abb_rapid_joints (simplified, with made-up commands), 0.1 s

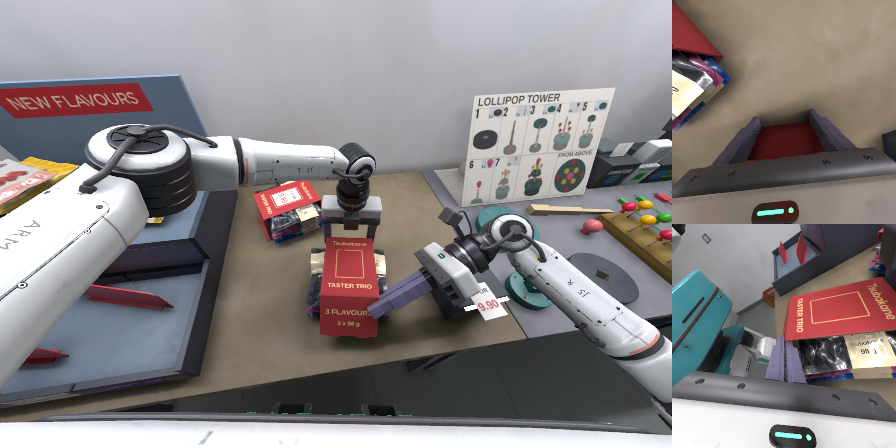R joints 21 45 -31 112 -72 82 -30, 303 -70 859, -32 82 -48, 81 -2 -58, 2. L joints 88 -1 -108 64 -81 75 61, 493 -27 780, -5 1 -100, -2 -100 -1, 90. Torso joints 315. Base. Camera 148 1 1281, 65 1 -76, 1 -100 0
T_ROB_R: MoveAbsJ [20.5,44.9,-31.2,112.2,-72.0,81.6,-29.5], v10, fine, tool0;
T_ROB_R: g_MoveTo 1.9;
T_ROB_L: MoveAbsJ [88.4,-0.6,-108.4,63.5,-80.6,74.6,61.2], v10, fine, tool0;
T_ROB_L: g_MoveTo 90.3;
Set_torso [314.9];
Set_base [0.0,0.0,0.0];

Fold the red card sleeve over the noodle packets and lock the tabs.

T_ROB_R: MoveAbsJ [15.6,47.4,-29.8,117.8,-78.6,75.5,-37.0], v300, fine, tool0;
T_ROB_R: g_MoveTo 2.9;
T_ROB_L: MoveAbsJ [88.4,0.0,-108.6,65.2,-80.9,74.1,62.3], v80, fine, tool0;
T_ROB_L: g_MoveTo 86.3;
